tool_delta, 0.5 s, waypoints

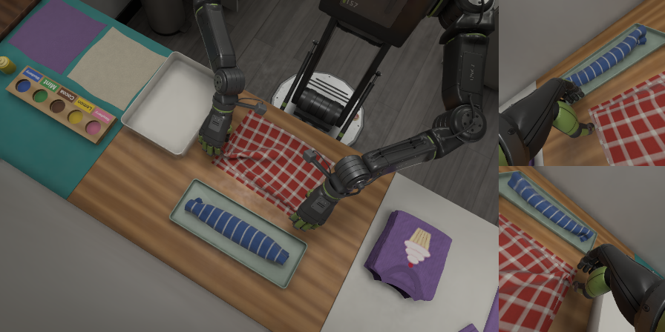R -55 930 343, 6 100 0, -48 3 -88, 28, tips 15 26 125, 21 68 126, 4 68 126, -12 69 122, -28 71 109. L 174 920 154, -7 99 16, 56 -9 82, 61, tips 15 -9 124, 21 -85 125, 4 -84 125, -12 -85 122, -27 -87 109. Base. Camera 1820, 3 96 29, 100 -3 0

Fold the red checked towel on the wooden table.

R486494544494500532501t501500500i500501500m500500500r500500500l500500500 L500500500500500500501t500501500i500499499m500500500r500500500l500500500 B500500500
